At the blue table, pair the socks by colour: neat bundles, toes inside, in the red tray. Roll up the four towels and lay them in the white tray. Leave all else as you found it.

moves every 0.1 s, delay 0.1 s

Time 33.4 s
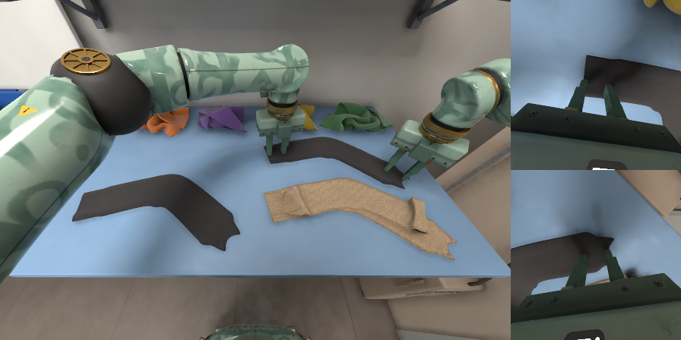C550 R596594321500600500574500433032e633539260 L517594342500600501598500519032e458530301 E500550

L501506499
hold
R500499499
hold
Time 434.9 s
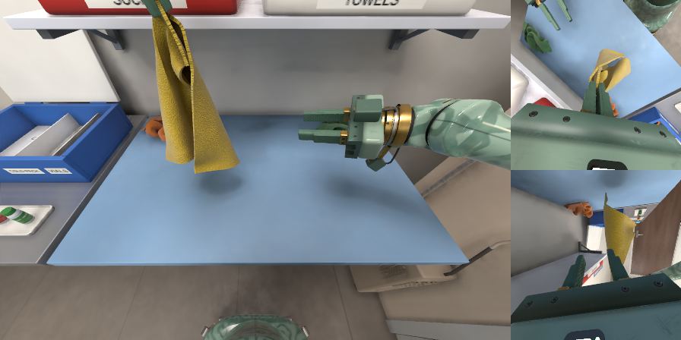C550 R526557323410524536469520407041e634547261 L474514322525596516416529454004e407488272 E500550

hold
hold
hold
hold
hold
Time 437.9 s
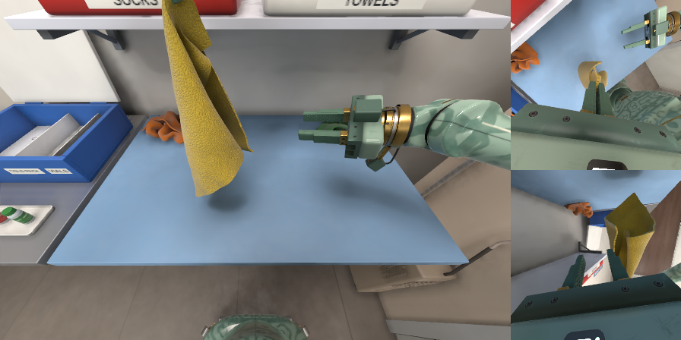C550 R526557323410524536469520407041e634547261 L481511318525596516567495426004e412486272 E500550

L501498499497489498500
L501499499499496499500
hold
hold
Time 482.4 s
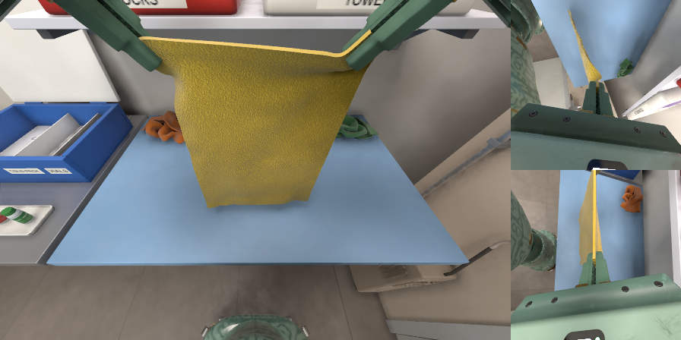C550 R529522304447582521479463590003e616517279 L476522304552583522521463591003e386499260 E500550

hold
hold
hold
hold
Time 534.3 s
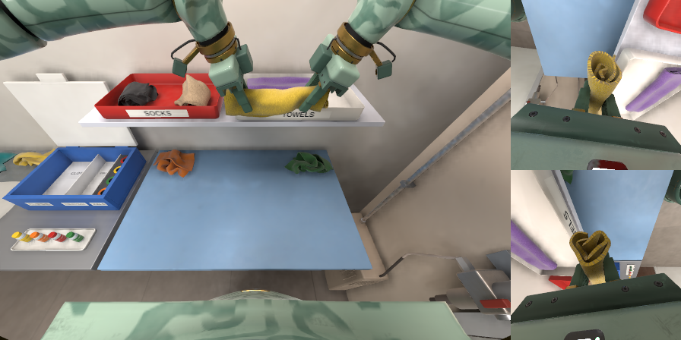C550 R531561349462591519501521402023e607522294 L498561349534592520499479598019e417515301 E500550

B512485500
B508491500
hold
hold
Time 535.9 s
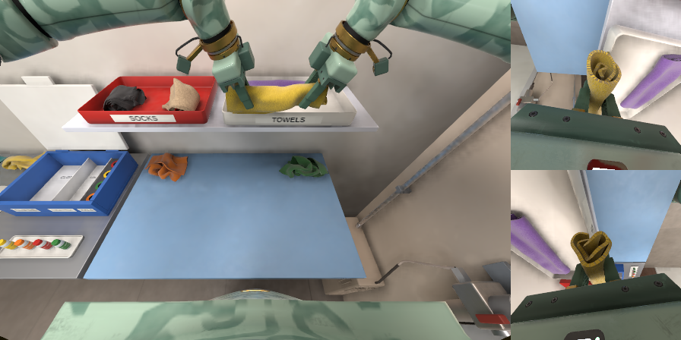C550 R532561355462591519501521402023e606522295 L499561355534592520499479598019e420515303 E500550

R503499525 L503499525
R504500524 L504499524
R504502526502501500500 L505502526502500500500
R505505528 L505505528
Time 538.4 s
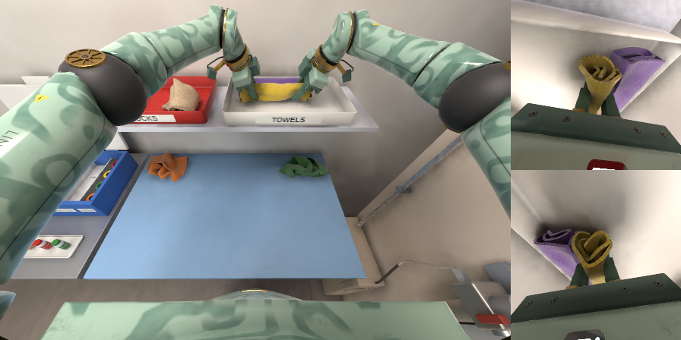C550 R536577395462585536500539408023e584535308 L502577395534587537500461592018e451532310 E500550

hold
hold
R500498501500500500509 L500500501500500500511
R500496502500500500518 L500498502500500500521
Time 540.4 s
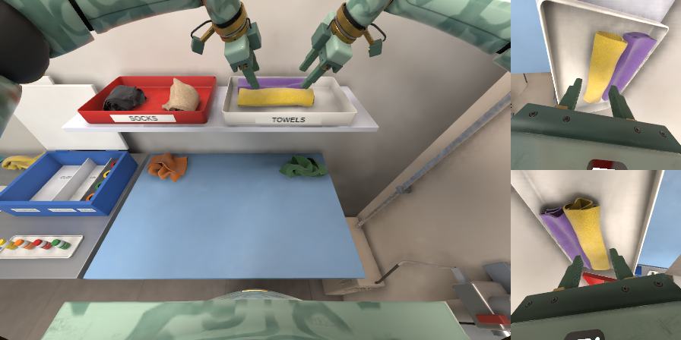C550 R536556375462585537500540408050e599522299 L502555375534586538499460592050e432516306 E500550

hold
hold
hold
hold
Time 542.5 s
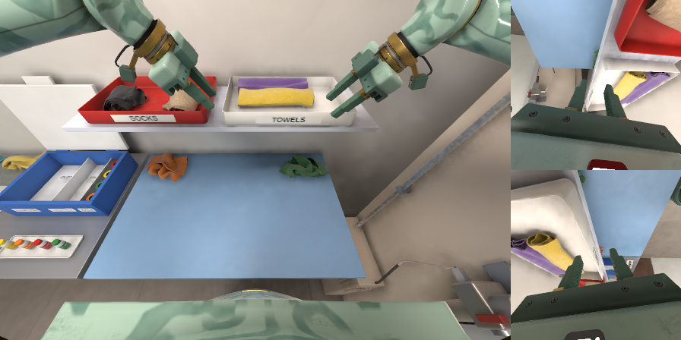C550 R551563351450585519501522402050e621530285 L476558350550584523499475597032e395522292 E500550

R501500500
hold
hold
L500499499 B498502500
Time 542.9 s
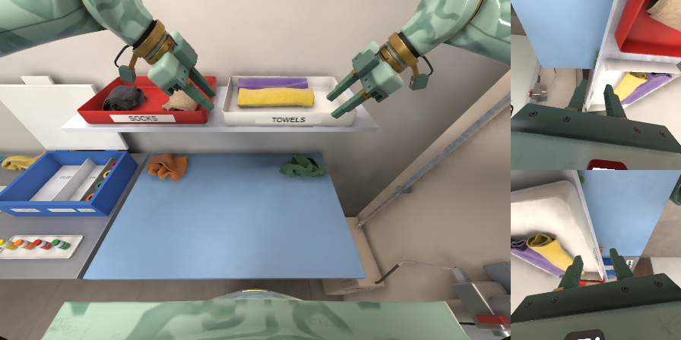C550 R551563350450585518501521402050e621530284 L476558350550584522499476597032e394522291 E500550

B494508500
B487516500
B481524500
B476529500
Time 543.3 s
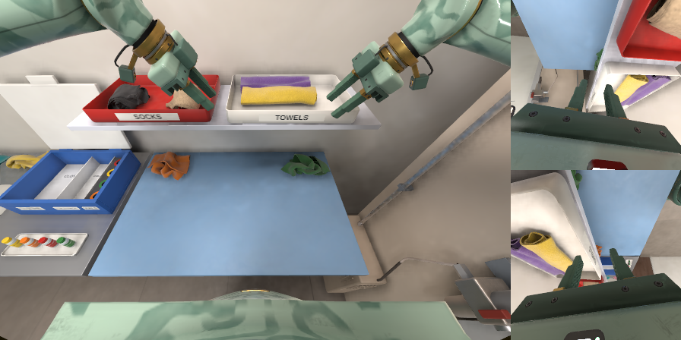C550 R551563350450585518501521402050e621530284 L476558349550584521499476597032e395522291 E500550

B473533500
B472535500
B473533500
B476529500
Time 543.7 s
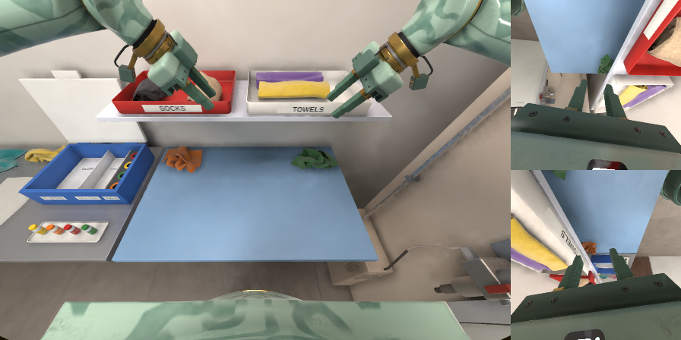C550 R551563350450585518501521402050e623530286 L476558350550584522499476597032e396522293 E500550

B480524500
B486516500
B494508500
hold
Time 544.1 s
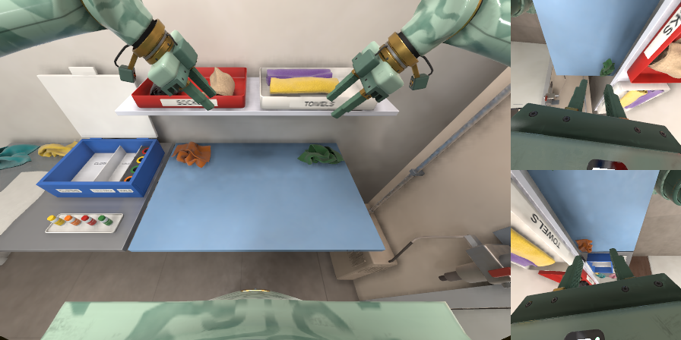C550 R551563351450585518501522402050e622530285 L476558350550584522499475597032e396522292 E500550

hold
hold
hold
hold
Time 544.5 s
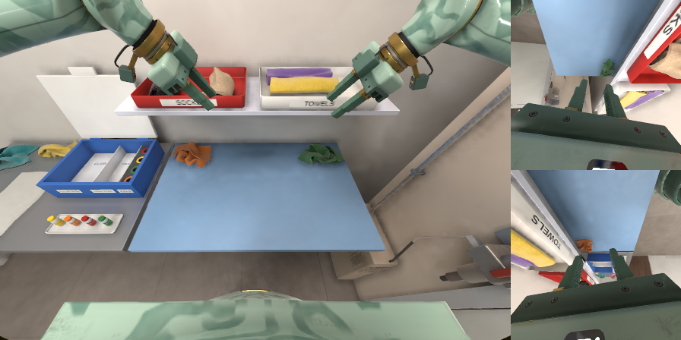C550 R551563350450585518501521402050e621530284 L476558350550584521499476597032e394522291 E500550

R500502500 L500502500
R501507501e500511502 L501507501e499511502
R500512500e501519503 L500512500e500518504
R500517500e501523503 L500517500e499523504
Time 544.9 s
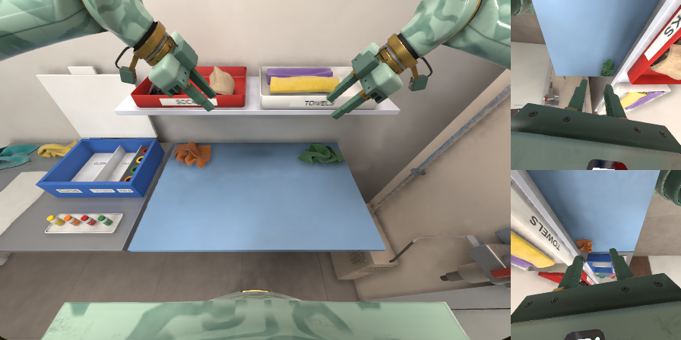C550 R551564350450585518501521402050e621531284 L476559350550584522499475597032e394523291 E500550

R500520500e502525503 L500520500e498526504
R500525500e502529504 L500525500e498529505
R500528500e502531504 L500528500e497531505
R500526500499500500500e502528503 L500526500499500500500e498528504
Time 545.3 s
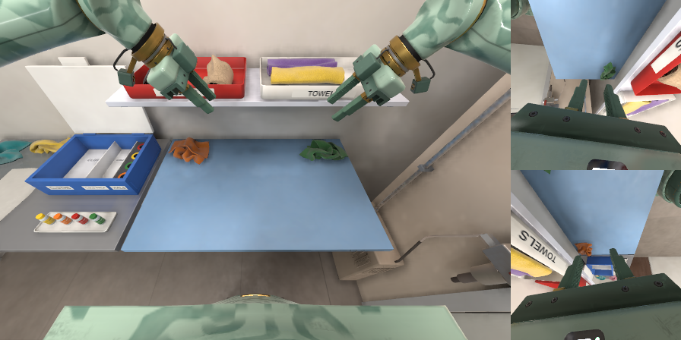C550 R551564348450585518501521402050e622533283 L476559348550584522499476597032e393525291 E500550

R499521499e502524503 L500522500e498525504
R499522499e503525503 L500522499e497526505
R500523500e503527503 L500522499e497527504
R500523500e503527504 L500522500e497526505
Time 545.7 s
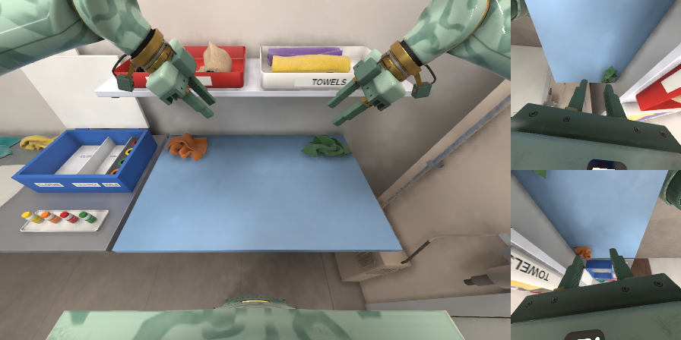C550 R551565346450585518501521402050e623535282 L476560345550584521499476597032e393528290 E500550

R500522500e503527504 L500522500e498526505
R500522500e503527504 L500523499e497527505
R500524499e503528504 L500525499e497528505
R500524499e503528504 L500524500e497527506
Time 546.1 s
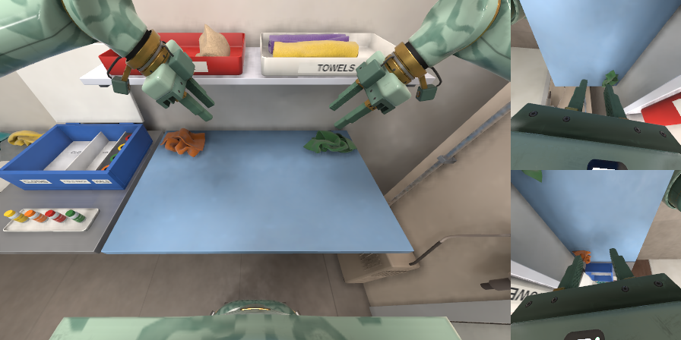C550 R551565342450585518501521402050e624537280 L476560341550584521499476597032e391529289 E500550

R500523500e503527504 L500523500e498527506
R500522500e503526504 L500521500e497526506
R500521499e503526504 L500521499e497526506
R500522499e503527504 L500522499e497526506
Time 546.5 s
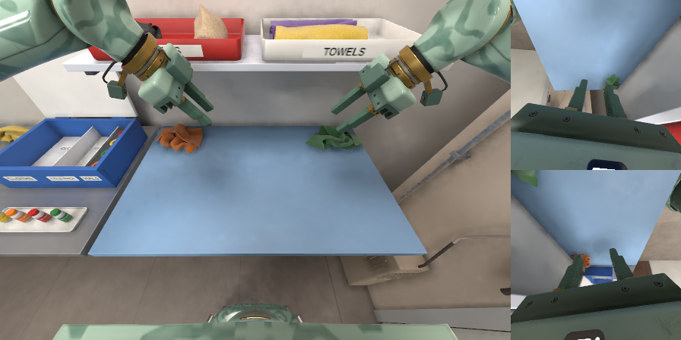C550 R551565338450585518501521402050e625537277 L476560337550584521499476597032e390529286 E500550

R500520500e503525504 L500521499e497525506
R500521499e503525504 L500521499e498526506
R500519499e503524504 L500518499e498524506
R500519499e503524504 L500519499e498523506
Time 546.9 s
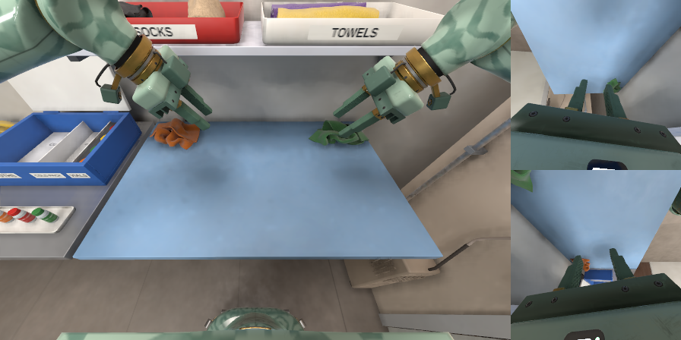C550 R551565333450585518501521402050e626539275 L476560332550584521499476597032e389531285 E500550

R499519499e503524505 L500519499e497524506
R499517499e503525505 L500517499e498525507
R500512499e502523506 L500513499e499522507
R501507498e502516504 L500508498e499515505
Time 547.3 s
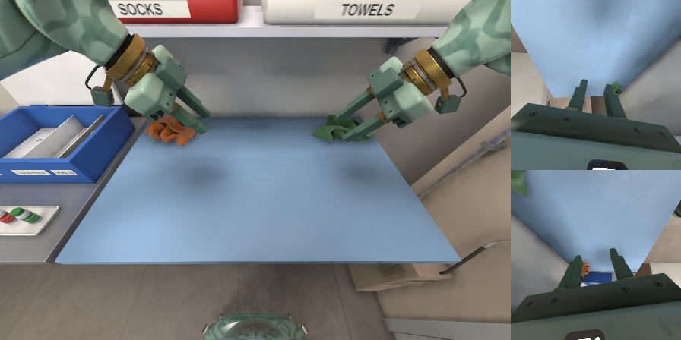C550 R551563329450585518501521402050e627540272 L476558328550584521499476597032e388532283 E500550

R500503498501500500500e501508501 L500502498501500500500e499508502
hold
hold
hold
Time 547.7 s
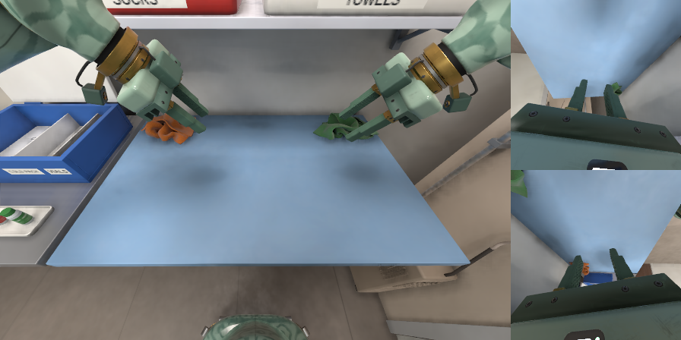C550 R551561327450585519500522402050e628541271 L476556326550584522499475597032e388533283 E500550

hold
R504512507498504502500
R508523514497509503500
R511530518497511504500
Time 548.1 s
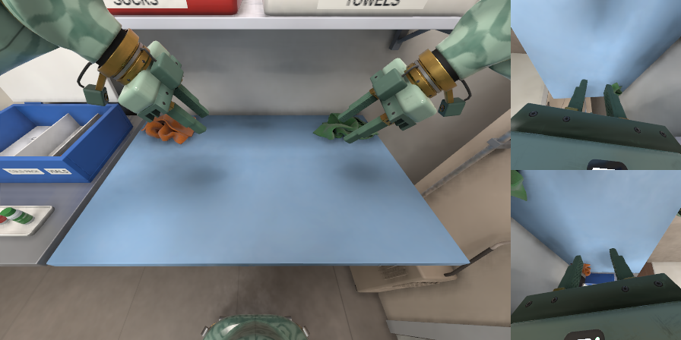C550 R552565329450584519496520402050e628542271 L476557326550584522499475597032e388533283 E500550

R511530519498511504500
R511529519498512503500
R510529518497512503500
R510529518497511504500
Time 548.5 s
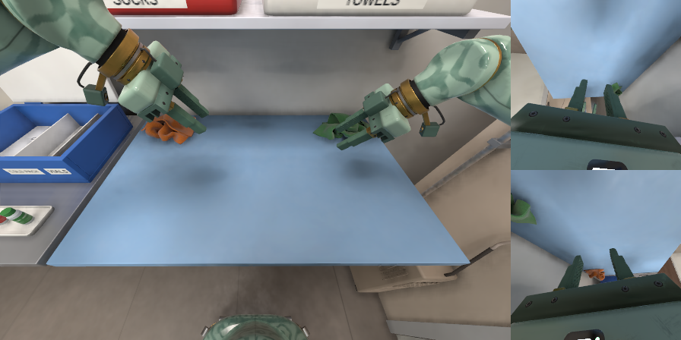C550 R556578337449583524479515403050e629548270 L476557326550584522499475597032e388533283 E500550

R510529519497511504500
R510525524498509503500
R510522530498507502500
R509520533499507502500
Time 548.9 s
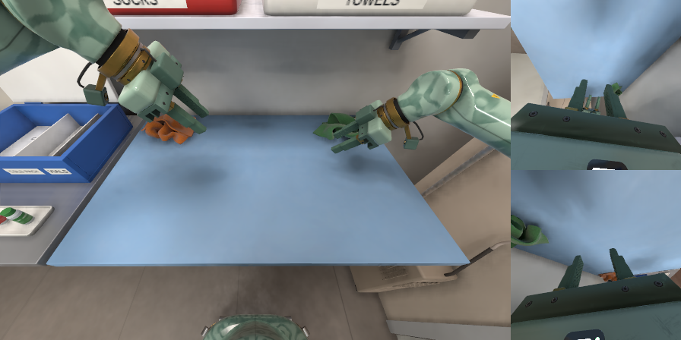C550 R561589347448581528465509407050e628553270 L476557326550584522499475597032e388533283 E500550

R509520533499507502500
R510520533499506502500
R509519533499506502500
R507514533
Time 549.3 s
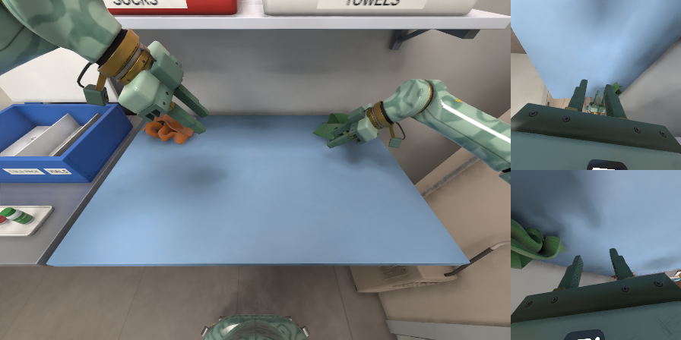C550 R564597359448580530457506410050e622558277 L476557326550584522499475597032e388533283 E500550

R504507533500502500500
R502503533
R502502534
R503502534
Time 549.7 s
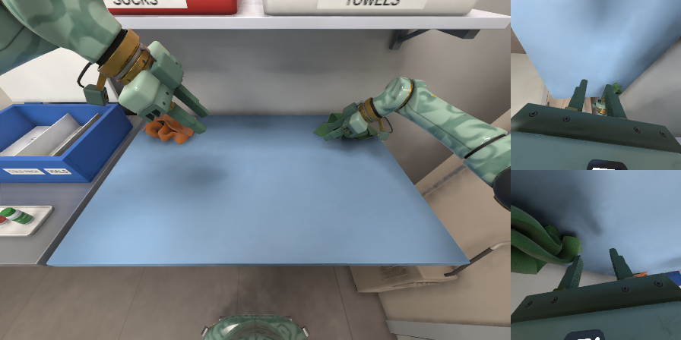C550 R567602375448580531454504411050e612559286 L476557326550584522499475597032e388533283 E500550

R502502531
R501501519
R500499507
hold
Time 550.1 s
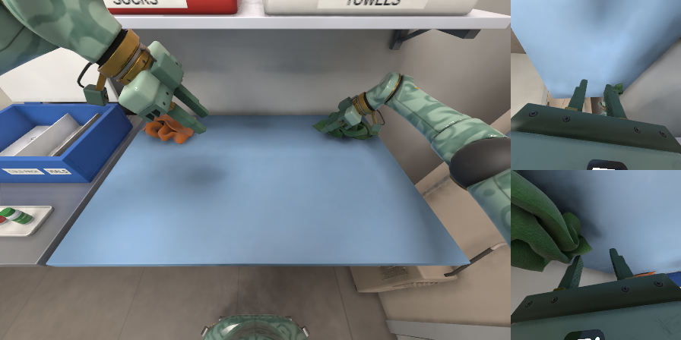C550 R568603385448580531454504411050e598556296 L476557326550584522499476597032e388533283 E500550

hold
hold
hold
R500499500
R500499501
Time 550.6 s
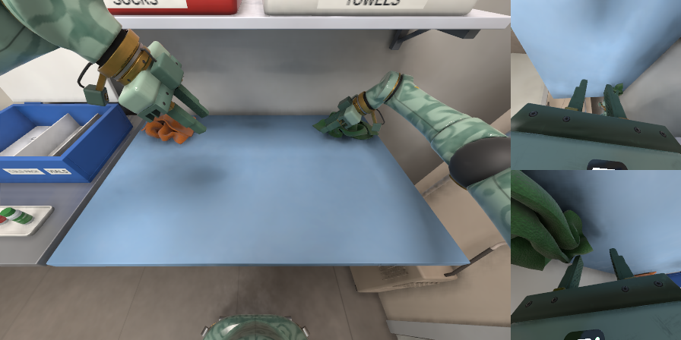C550 R568603386449580531454505412050e598556296 L476557326550584522499476597032e388533283 E500550

hold
hold
hold
R497493498500504501500
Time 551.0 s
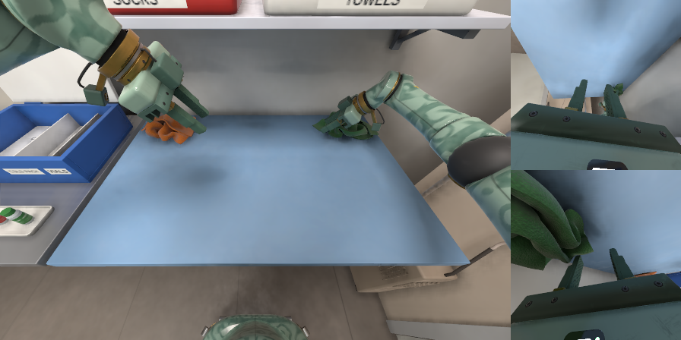C550 R568603386449580532454505412050e597556297 L476557326550584522499476597032e388534283 E500550

R494487497500509501497
R493484495500511501500
R493484497499512501500
R496490504499514502500
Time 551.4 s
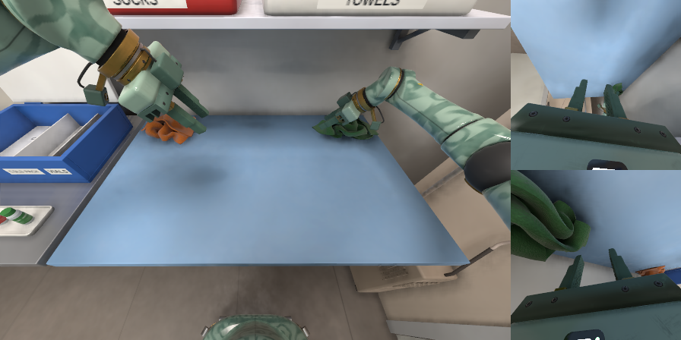C550 R565598385452579538443504418047e603556294 L476557326550584522499476597032e388534283 E500550

R499496511500516503497
R501500514501517503500
R501500515501517503500
R501500514501517503500
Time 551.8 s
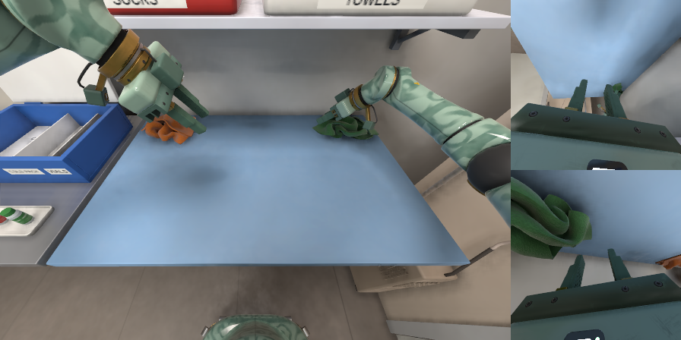C550 R565596390459578548425502434044e604556293 L476557326550584522499476597032e388534283 E500550

R501500513501517503500
R501500508501511501500
R500499503500504500500
R500499500
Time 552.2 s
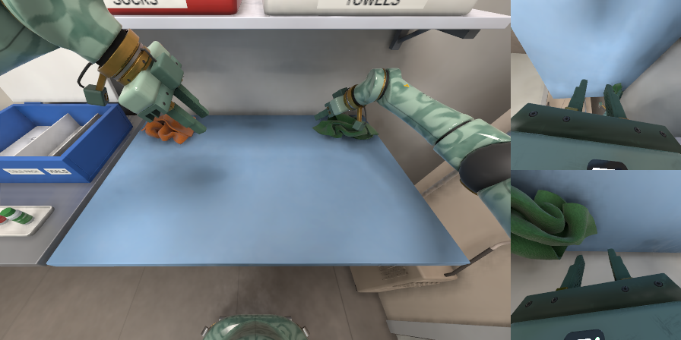C550 R565597394467576556414500449044e602557294 L476557326550584522499476597032e388533283 E500550

hold
hold
hold
R500515502
R500529504
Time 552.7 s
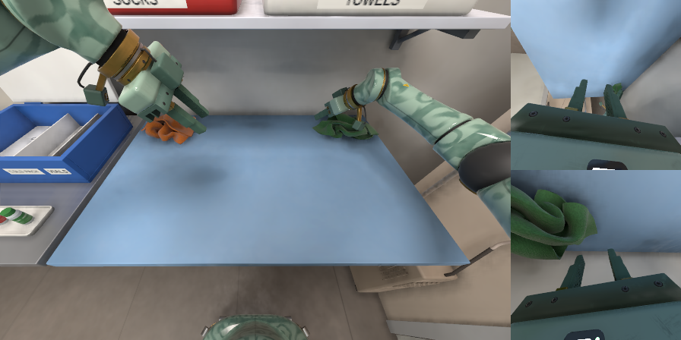C550 R565597395467576555414500449044e601557294 L476557326550584522499476597032e388534283 E500550

R500528504
R500516502
R500510501
R500509500500501499500
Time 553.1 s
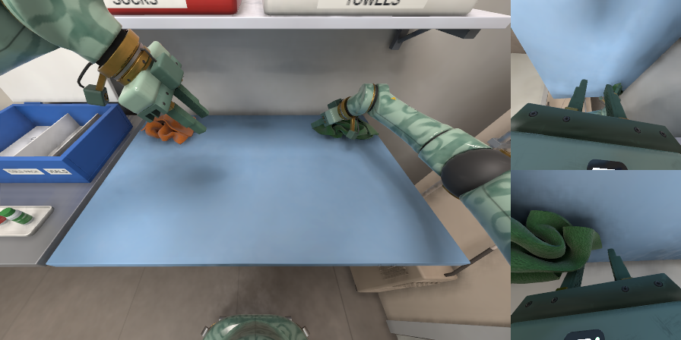C550 R565607396467576555414500449044e598561295 L476557326550584522499476597032e388534283 E500550

R500506500
hold
hold
hold
R500500499
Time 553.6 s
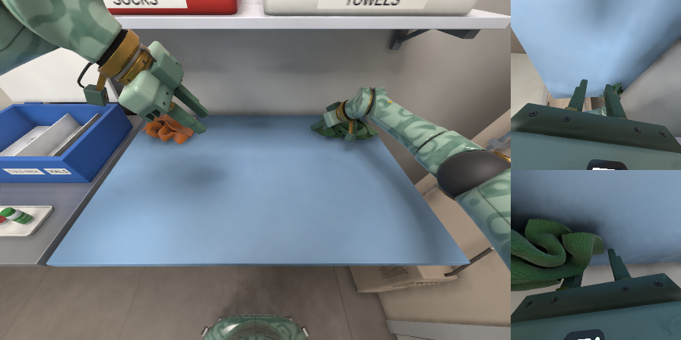C550 R565610396468577555414500450044e597562295 L476557326550584522499476597032e388534283 E500550

R500501499
R500502500
R500502500
hold
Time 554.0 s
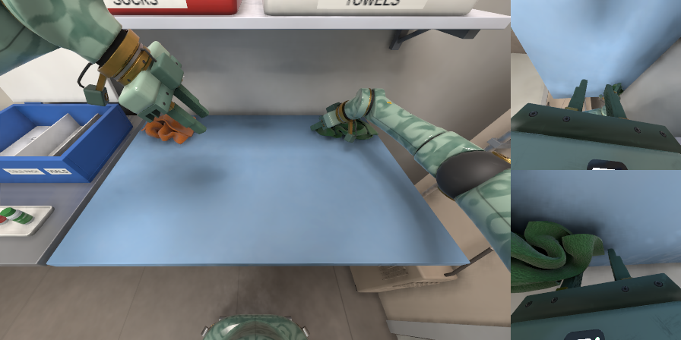C550 R565610396468577556414500450044e597563295 L476557326550584522499476597032e388534283 E500550

R500501499500500500497
hold
R500501499500500500492
hold
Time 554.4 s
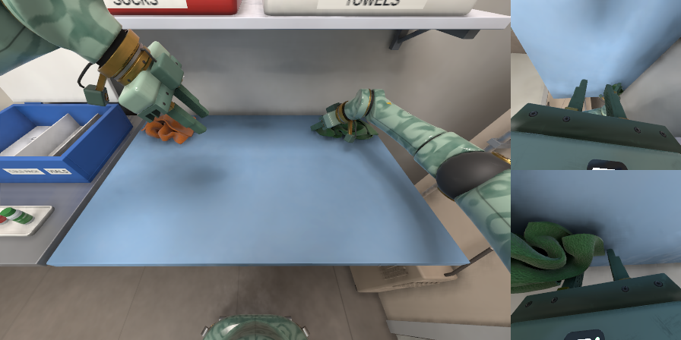C550 R565610396468577556414501450034e597563295 L476557326550584522499476597032e388534283 E500550

hold
R500502499499500501492
hold
hold
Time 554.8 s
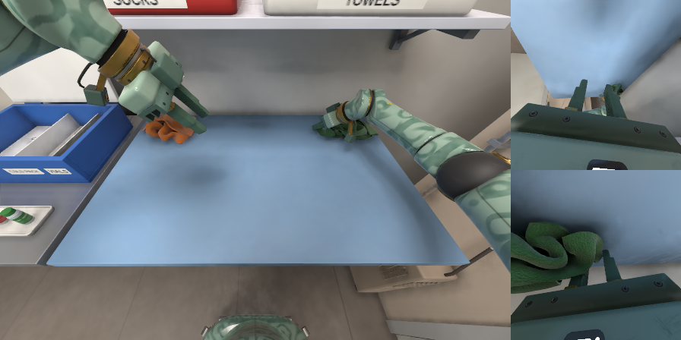C550 R565610396468576556414500450026e597563295 L476557326550584522499475597032e388534283 E500550

hold
R500502499500500500492
hold
hold
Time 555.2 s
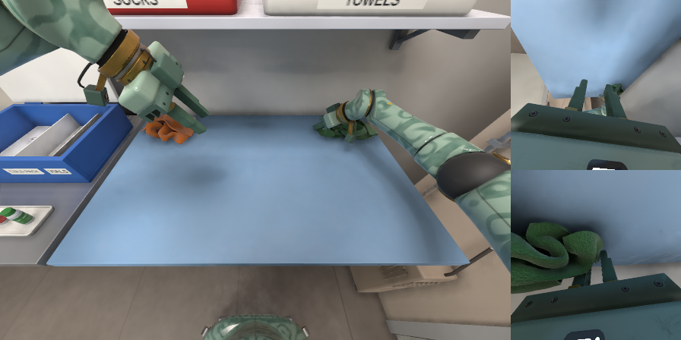C550 R565610396468576556414501450018e597563295 L476557326550584522499475597032e388534283 E500550

hold
R499501499499500500491
R499502499499500500491
R499502500499500500495
hold
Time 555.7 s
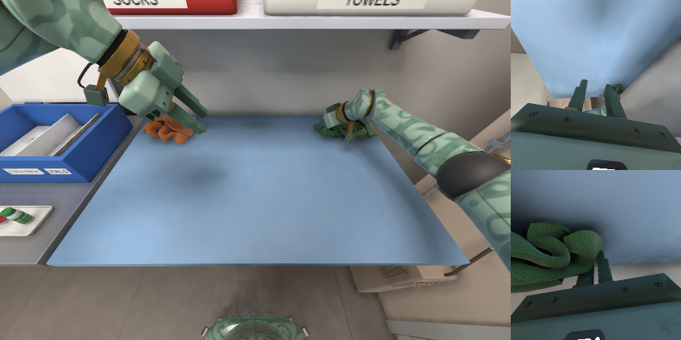C550 R565610396468576556414501450009e597563295 L476557326550584522499475597032e388534283 E500550

hold
R500501499
hold
R500502499
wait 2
R497494491
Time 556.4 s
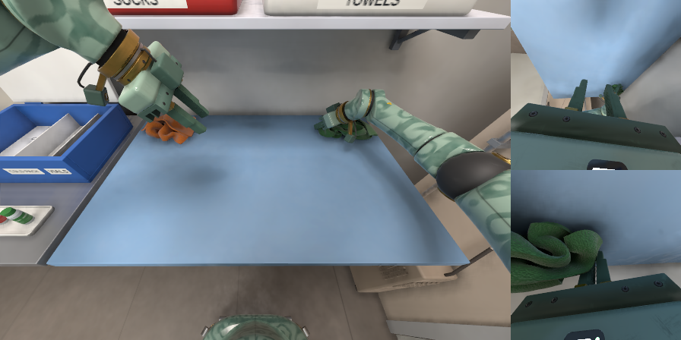C550 R565610396468576556414500450005e597563295 L476557326550584522499475597032e388534283 E500550

R493487481
R489484472500498499500
R486487465500496498500
R484490462499495498500
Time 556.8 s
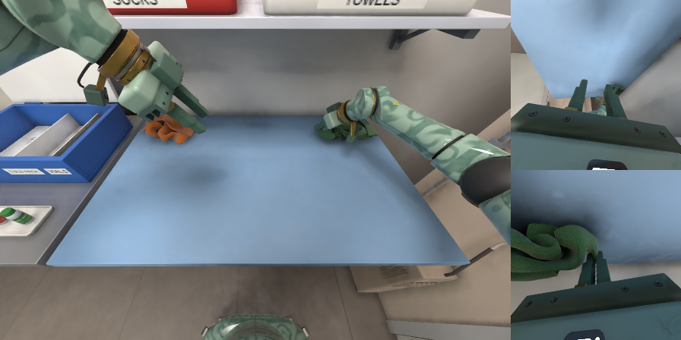C550 R562606388468577556414502449005e604562291 L476557326550584522499476597032e388534283 E500550

R483491462499495498500
R483491462499495498500
R483491462499495498500
R482490463499494497500
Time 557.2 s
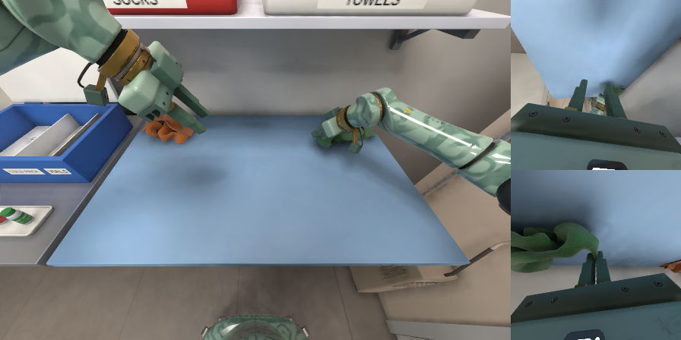C550 R555602372467578553418504443005e614560285 L476557326550584522499476597032e388534283 E500550

R480489464499493497500
R480489464499493497500
R480489464499493497500
R481489465499493496500
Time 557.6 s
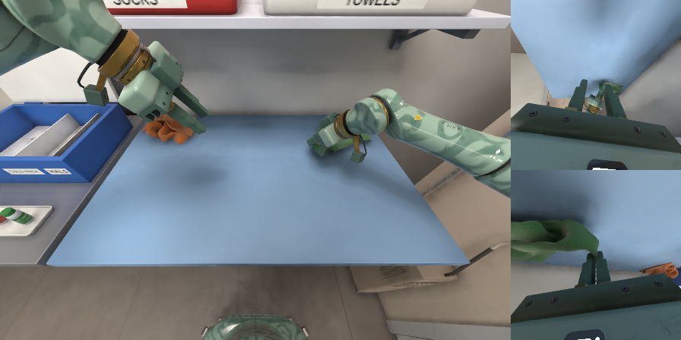C550 R547598357466580550423507436005e618558281 L476557326550584522499476597032e388534283 E500550

R480489465499493496500
R480489465499493497500
R480487465499492497500
R483476470499490496500
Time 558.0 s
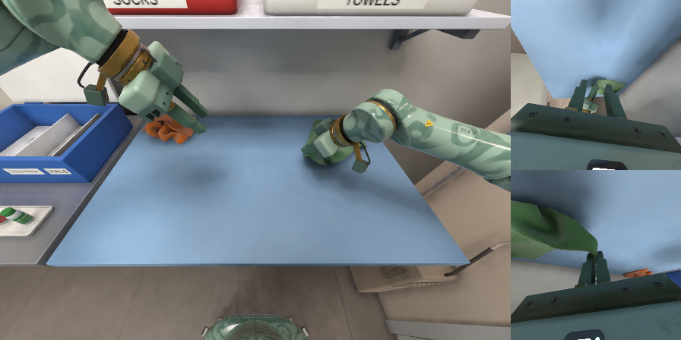C550 R539594342466582546430510429005e619555280 L476557326550584522499476597032e388534283 E500550

R484465474499487495500
R485459477499486494500
R485458478499486494500
R485457478499486495500
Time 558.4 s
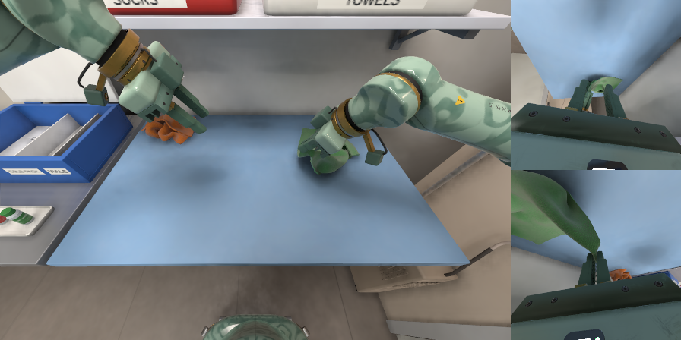C550 R533579332464585539445514418005e618548283 L476557326550584522499476597032e388534283 E500550

R486457478499485495500
R490455484499486495500
R494453490499487496500
R497452493499488497500
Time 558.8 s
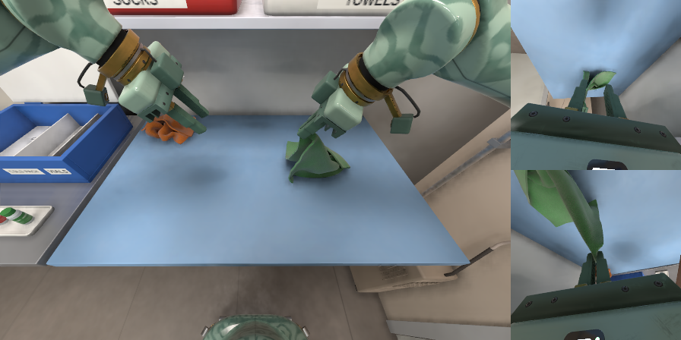C550 R528561325464588531463517409005e614536287 L476557326550584522499476597032e388534283 E500550

R497452494500488497500
R497452494500488497500
R497453494500488497500
R498456496500489497500
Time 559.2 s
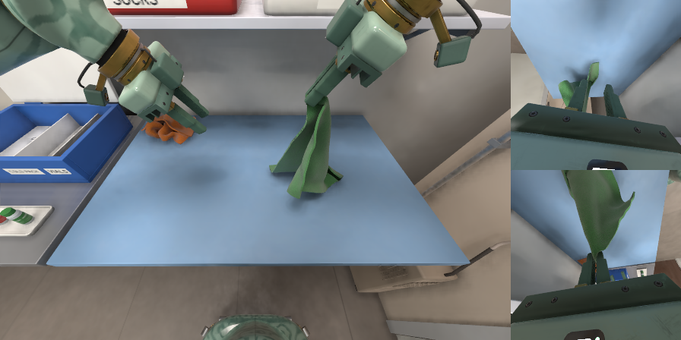C550 R527541323463590524480517404005e609524288 L476557326550584522499476597032e388534283 E500550

R500459498500491498500
R500462498500493499500
R501462498500493499500
R501461498500493498500
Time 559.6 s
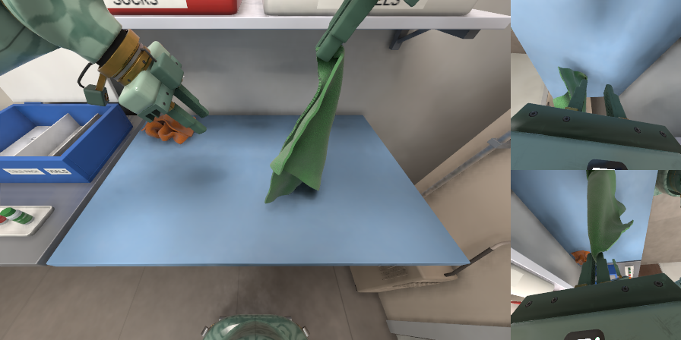C550 R527524322462591519493517402005e604513287 L476557326550584522499476597032e388533283 E500550

R500464499500493499500
R500478499500496499500
R500492499
hold
